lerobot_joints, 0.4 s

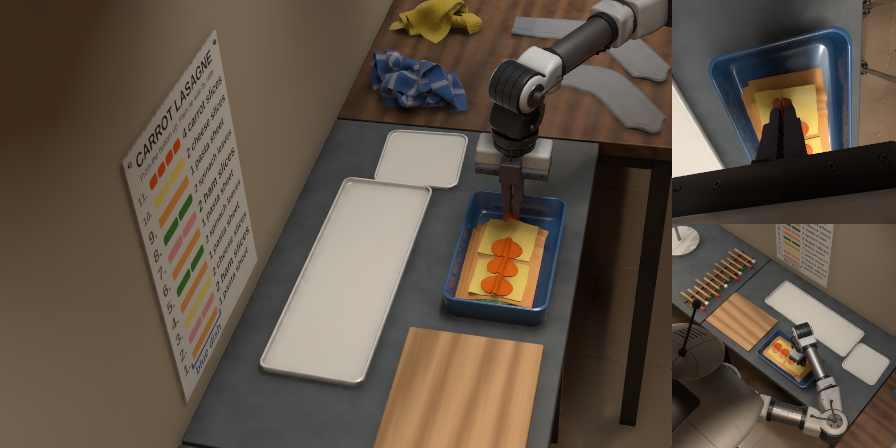R joints 71 87 -94 131 -96 89 -31, 603 -38 879, 2 -1 -100, -100 -1 -2, 3. Torso joints 650. Base. Camera 404 1284 1980, 27 -72 -64, -96 -28 -9
{"j1.pos": 71.4, "j2.pos": 86.9, "j3.pos": -93.5, "j4.pos": 131.0, "j5.pos": -95.7, "j6.pos": 89.4, "j7.pos": -31.0, "grip.pos": 3, "t1.pos": 649.8, "forward.pos": 0.0, "left.pos": 0.0, "turn_left.pos": 0.0}

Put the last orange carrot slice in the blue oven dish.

{"j1.pos": 71.3, "j2.pos": 86.8, "j3.pos": -93.8, "j4.pos": 131.2, "j5.pos": -95.9, "j6.pos": 89.4, "j7.pos": -30.0, "grip.pos": 3, "t1.pos": 649.8, "forward.pos": 0.0, "left.pos": 0.0, "turn_left.pos": 0.0}
